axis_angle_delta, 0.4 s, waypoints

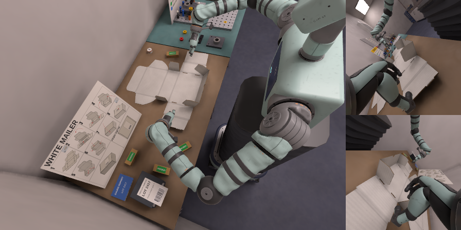R 475 -237 99, 13 12 -98, -4 99 12, 26, tips 13 12 92, 13 65 91, 5 37 62. L 454 201 67, 9 -16 -98, -1 99 -16, 30, tips 12 -10 91, 13 -68 92, 5 -36 63. Base. Camera 228 515 896, 25 -38 -89, -93 -34 -12

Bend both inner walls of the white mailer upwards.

right position: -0.8 -6.4 -5.2; rotation: 0.55 0.82 0.16 4.0; gripper: 3.0; thumb: 0.0 -0.2 -0.1; index: -0.1 0.4 0.1; middle: 0.0 0.0 0.1
left position: 0.0 0.1 -4.1; rotation: 0.16 0.99 -0.03 1.4; gripper: 3.0; thumb: 0.1 0.0 0.0; index: 0.0 0.0 0.0; middle: 0.0 -0.1 0.0
